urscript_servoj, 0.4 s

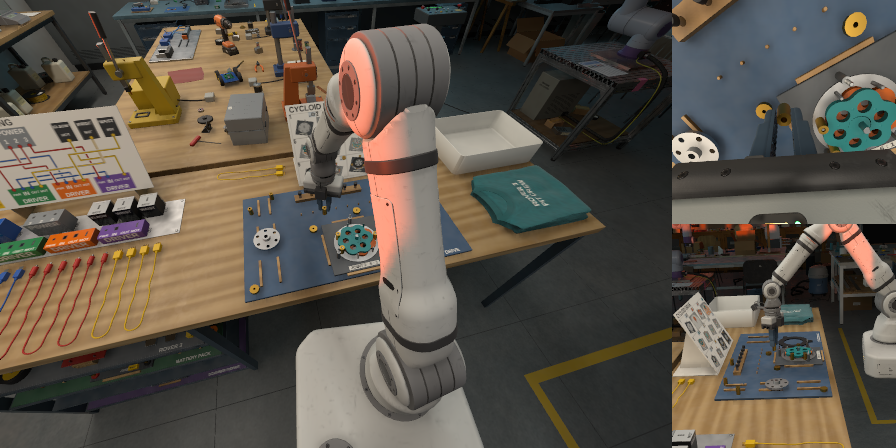R joints -14 28 111 0 40 31, 538 118 112, 1 1 -100, -30 -95 -1, 15. Torso joints 544. Base. Head -6 52. Camera -2 142 708, 61 -7 -79, -11 -99 0
servoj([-0.2396, 0.4834, 1.9434, 0.0076, 0.7054, 0.5400])
rq_move(221)
set_torso([0.544])
set_base([0.000, 0.000, 0.0000])
set_head([-0.1124, 0.9056])

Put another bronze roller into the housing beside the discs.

servoj([-0.0336, 0.4159, 2.0765, 0.0011, 0.6437, 0.3388])
rq_move(255)
set_base([0.000, 0.000, -0.0001])
